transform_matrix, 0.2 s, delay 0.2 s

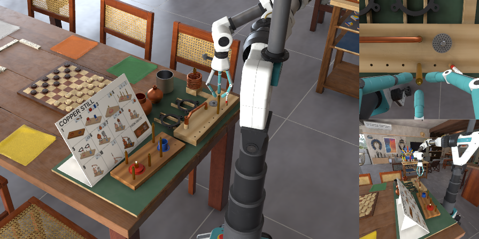R 222 -435 157, -1 0 -100, -73 -68 0, 24, tips 0 -18 199, 16 9 200, -16 9 200. Base. Camera -121 1396 1496, 22 -75 -63, -96 -28 0
matrix: 0.680 -0.734 -0.007 0.222 -0.734 -0.680 0.001 -0.435 -0.005 0.004 -1.000 0.157; gripper: 0.024; thumb: 0.000 -0.018 0.199; index: 0.016 0.009 0.200; middle: -0.016 0.009 0.200
base: 0.000 0.000 0.000

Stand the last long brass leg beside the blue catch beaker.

matrix: 0.680 -0.734 -0.007 0.222 -0.734 -0.680 0.000 -0.436 -0.005 0.005 -1.000 0.097
